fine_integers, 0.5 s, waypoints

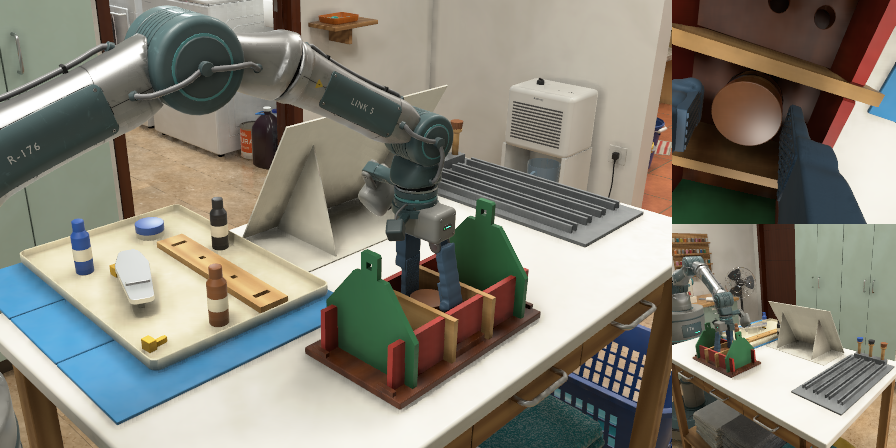R 757 -108 931, 1 0 -100, -2 100 0, 63. Base. Camera -49 -788 1513, 63 66 -41, 72 -69 -1
75712,-10788,93077,-326,31336,-35,6329,0,0,0

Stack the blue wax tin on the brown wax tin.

73337,-6204,99499,-2612,31203,-3,6829,2,-8,0
